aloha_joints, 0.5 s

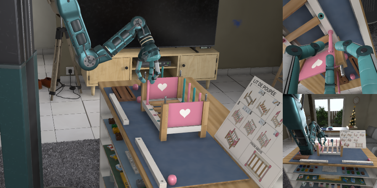R joints -23 11 118 -39 -105 -133, 437 74 183, 2 -2 -100, -74 67 -3, 24, tips 0 -21 152, 18 10 152, -17 10 152. Torso joints 745. Base. Camera 466 -1671 795, -3 93 -36, 100 5 4
[-0.401, 0.193, 2.051, -0.676, -1.824, -2.321, 0.17, 0.000, -0.021, 0.152, 0.018, 0.010, 0.152, -0.017, 0.010, 0.152, 0.745, 0.000, 0.000, 0.000]

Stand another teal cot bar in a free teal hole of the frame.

[-0.550, 0.352, 2.003, -0.599, -1.846, -2.502, 0.17, 0.000, -0.020, 0.152, 0.018, 0.011, 0.152, -0.018, 0.011, 0.152, 0.745, 0.000, 0.000, 0.000]
